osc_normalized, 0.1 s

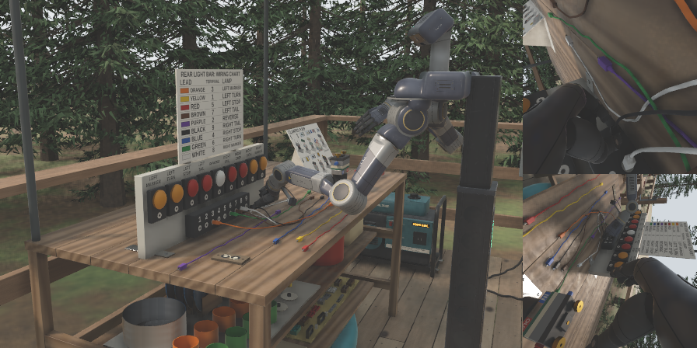R 399 -439 289, 71 0 -71, 0 100 0, 96, tips 15 -12 123, 21 106 124, 4 106 125, -13 107 122, -28 104 102. L 653 118 44, 79 16 -59, 0 97 26, 2, tips 15 -35 124, 16 -59 124, 7 -45 63, -10 -43 55, -22 -42 50. Base. Camera -225 1772 556, 45 -87 -20, -89 -46 0

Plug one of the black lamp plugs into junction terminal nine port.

[0.000, 0.000, 0.000, 0.000, 0.000, 0.000, -1.00, 0.000, 0.000, 0.000, 0.000, 0.000, 0.000, 0.000, 0.000, 0.000, 0.000, 0.000, 0.000, 0.000, 0.000, 0.000, 0.024, 0.001, 0.000, 0.000, 0.000, 0.000, 1.00, 0.000, 0.000, 0.000, 0.000, 0.000, 0.000, 0.000, 0.000, 0.000, 0.000, 0.000, 0.000, 0.000, 0.000, 0.000, 0.000, 0.000, 0.000]
